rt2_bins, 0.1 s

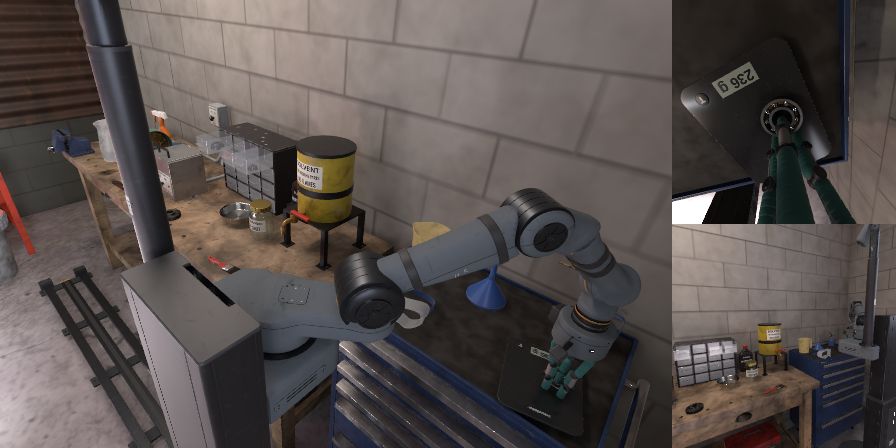R 507 -413 114, 0 0 -100, 51 -86 0, 21. Base. Camera -252 -413 841, 64 58 -51, 69 -72 4

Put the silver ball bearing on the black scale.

0 128 128 128 128 128 128 185 128 128 128
